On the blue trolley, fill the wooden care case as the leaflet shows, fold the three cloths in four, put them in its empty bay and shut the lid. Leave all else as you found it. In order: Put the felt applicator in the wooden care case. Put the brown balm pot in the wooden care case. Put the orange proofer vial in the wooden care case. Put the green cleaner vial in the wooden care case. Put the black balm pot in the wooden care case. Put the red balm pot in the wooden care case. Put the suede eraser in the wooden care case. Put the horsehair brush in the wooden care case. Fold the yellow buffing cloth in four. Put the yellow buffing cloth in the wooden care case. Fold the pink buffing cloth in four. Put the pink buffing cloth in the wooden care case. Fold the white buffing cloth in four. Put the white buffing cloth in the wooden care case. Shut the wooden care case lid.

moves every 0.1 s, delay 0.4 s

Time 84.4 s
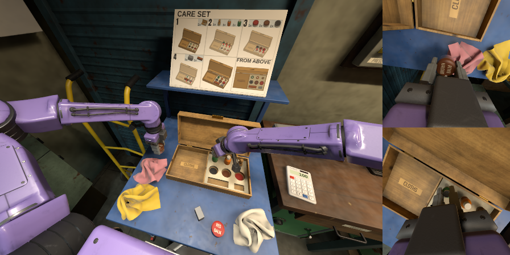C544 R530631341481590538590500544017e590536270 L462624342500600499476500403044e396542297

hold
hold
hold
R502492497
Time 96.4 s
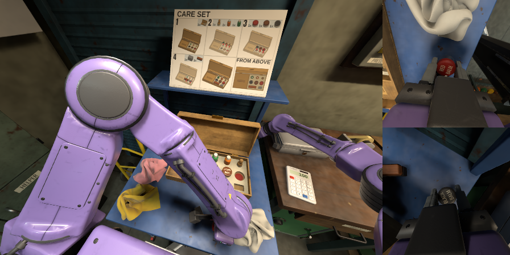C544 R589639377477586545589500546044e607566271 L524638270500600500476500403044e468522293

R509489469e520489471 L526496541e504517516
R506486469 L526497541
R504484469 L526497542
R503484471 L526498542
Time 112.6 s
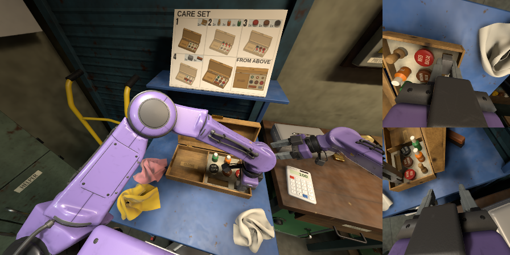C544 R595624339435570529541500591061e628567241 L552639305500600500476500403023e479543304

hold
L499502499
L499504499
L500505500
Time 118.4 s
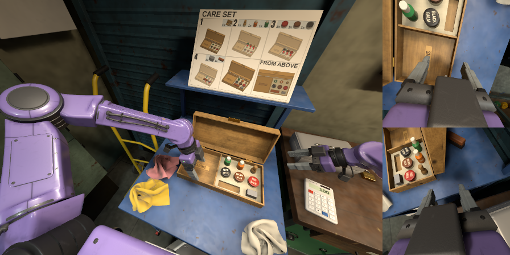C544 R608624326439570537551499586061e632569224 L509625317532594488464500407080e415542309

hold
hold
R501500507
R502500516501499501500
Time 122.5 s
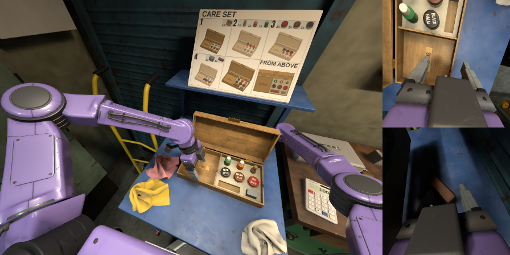C544 R568641374424557532539500592064e601583277 L509625317532594488464500407080e415542310

R500500500500500500460
R500500500500500500460
R500500500500500500472
hold
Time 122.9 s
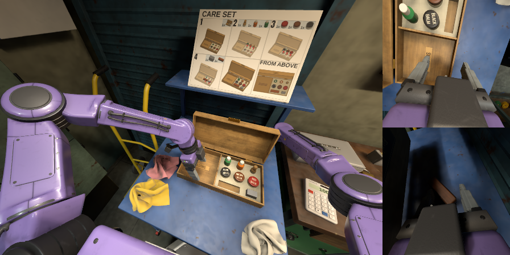C544 R567641374425557533540500592056e601583277 L509625317532594488464500407080e415542310

hold
R506496498
R513492495
R525488490
R534486485
R540485482e522495484
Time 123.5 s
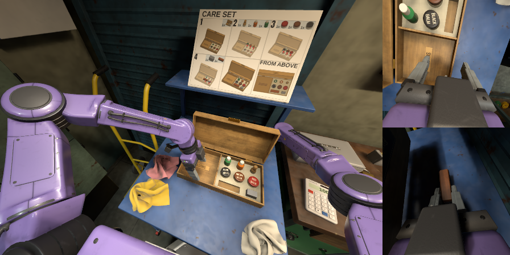C544 R567641374425557533540500592027e601583277 L509625317532594487464500407080e415542310

R542485481
R543486481
R542486481
R541485480
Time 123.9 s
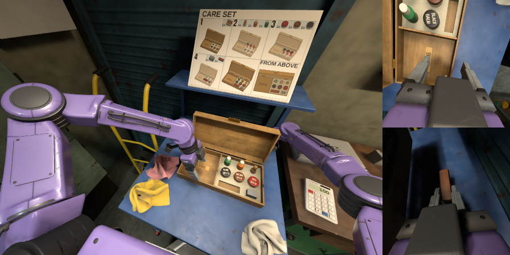C544 R575637371425557533540500592027e607581272 L509626317532594487464500407080e415542310

R540484479
R539483478
R538481477
R540481474
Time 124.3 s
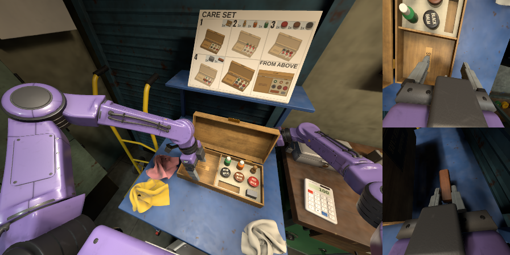C544 R590632364425557533540500592027e613579267 L509626317532594487464500407080e415542310

R538480474
R534481473500499500500
R527483471
R515487466500498500500
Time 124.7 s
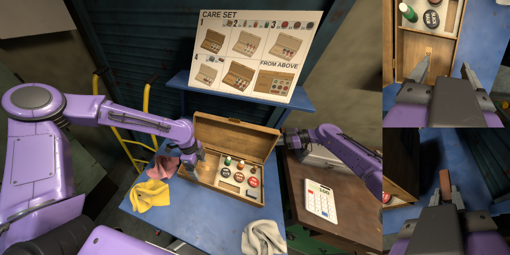C544 R603627357424556533540500592027e619576260 L509626317532594487464500407080e416542310

R504492461
R495496456500498500500
R490498454500497501500e519500450
R486499453
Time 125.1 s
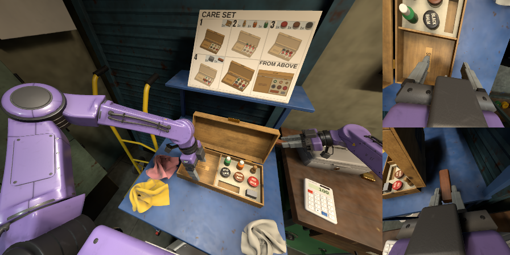C544 R614621348424557533540500592027e624573252 L509626317532594487464500407080e415542310

R482500455500497500500
R477500458500498500500
R472500461
R468500463
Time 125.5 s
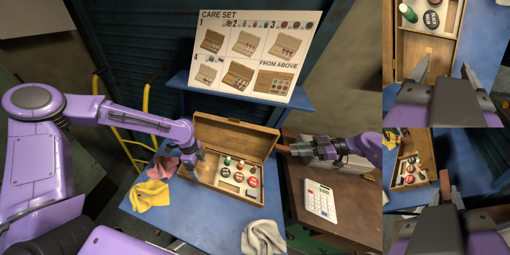C544 R612619333424557531538500593027e630572236 L509626317532594487464500407080e415542310

R466500464
R466501465
R466501465
R465501466
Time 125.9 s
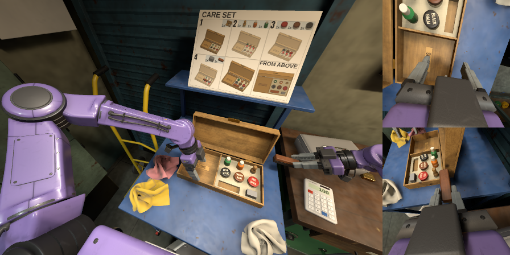C544 R605619319423557530536500593027e633573220 L509626317532594487464500407080e415542310

R464501468
R461502475
R459504483
R455506491
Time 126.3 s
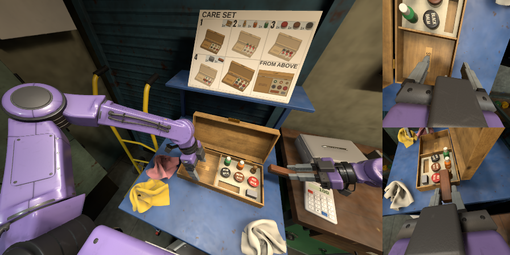C544 R594620307423557530536500593027e632576207 L509626317532594487464500407080e415542310

R454507495
R453508498
R453508499
R453509503
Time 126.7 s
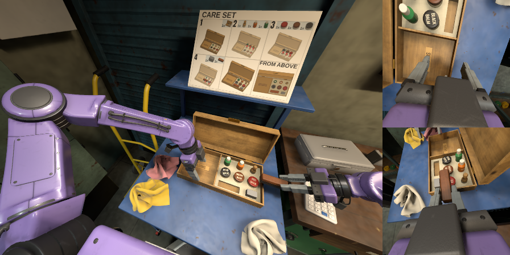C544 R580621300423557530536500593027e631578201 L509626317532594487464500407080e415542310

R454510507
R457511512
R460512513
R470512511
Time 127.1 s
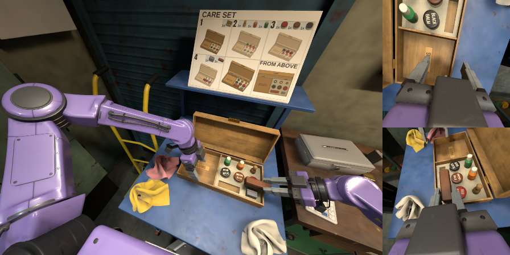C544 R564623299423557529536500593027e632577205 L509626317532594488464500407080e415542310

R480510508
R490507505
hold
hold
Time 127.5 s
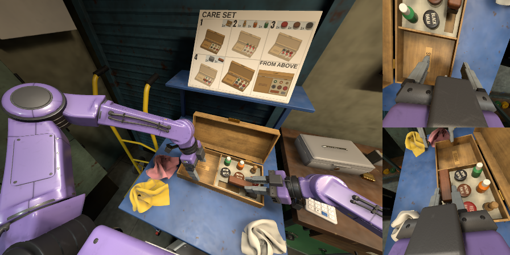C544 R550627302423557529535500594027e633574217 L509626317532594488464500407080e415542310

R500500500
hold
hold
R500502500
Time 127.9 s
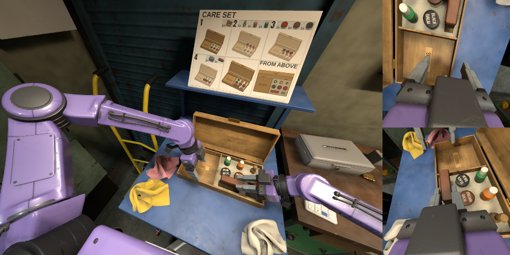C544 R546630304423557529536500593027e633574221 L509626317532594488464500407080e415542310

R499506500
R499511500
R498514501500501500500e501505504
R499515501e500506504
R499514500
R500511500
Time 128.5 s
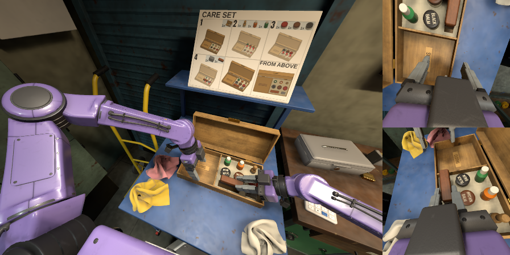C544 R546631304423556530536500593027e633574221 L509626317532594488464500407080e415542310

R500509500
R500506500
R500504500
R500504501
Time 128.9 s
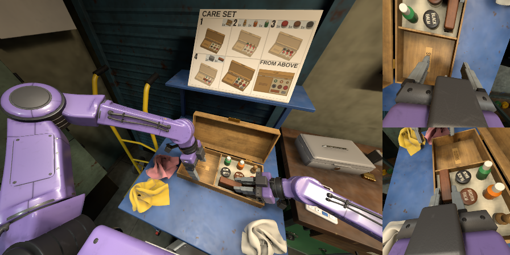C544 R546635304423557530536500593027e633576223 L509625317532594488464500407080e415542309

hold
hold
hold
R501501501
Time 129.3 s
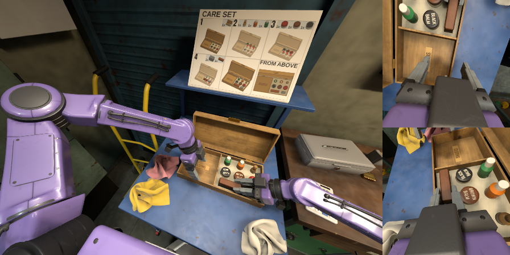C544 R546637304423556530536500593027e633576224 L509625317532594488464500407080e415542310

R501502501
R501503501
R500503501500500500510
R500502501500500500506
hold
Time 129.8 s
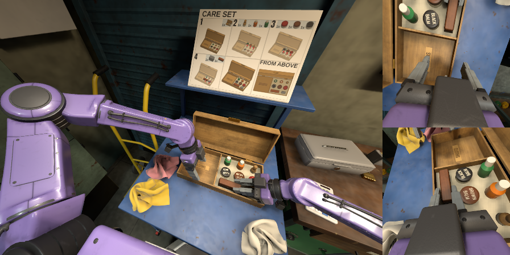C544 R546638304423557530536500593027e633576224 L509625317532594488464500407080e415542310

R500501500
hold
hold
hold
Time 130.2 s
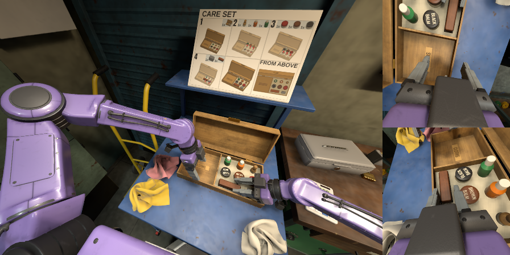C544 R546638305423556530536500593033e632576224 L509625317532594488464500407080e415542310

hold
R501498500
R501495500
R502489499
R503485499
R504481498
R505479498500500499510
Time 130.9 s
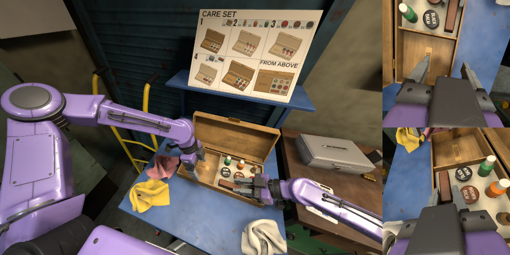C544 R546638304423557530536500593033e633576224 L509625317532594487464500407080e415542309

R507476496499499496500
R510472494497499493518
R512468492496498490500
R513466492496498489505
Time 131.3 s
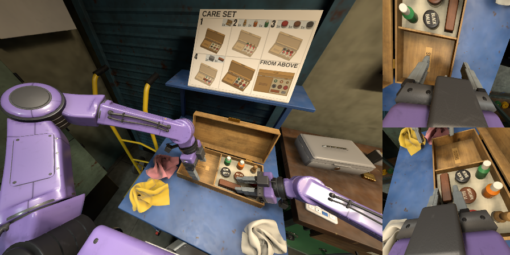C544 R547632304423557530536500593037e633575221 L509625317532594487464500407080e415542310

R511471493496498489500
R509478494497498492500
R505487496498499495500
hold
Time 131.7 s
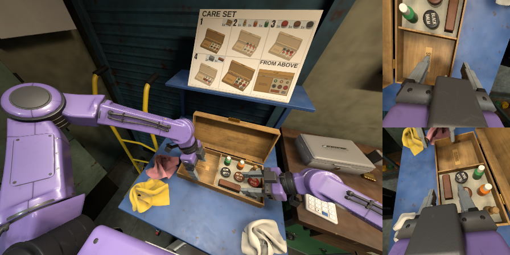C544 R551622302429565526535500594060e633572216 L509625317532594487464500407080e415542310

hold
hold
hold
B496500499
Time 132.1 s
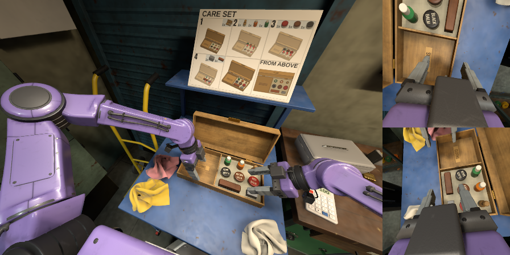C544 R553616300433571524534500594060e633570215 L509625317532594487464500407080e415542310

B486500495
B471500489
B457501483
B446501480
B442501479
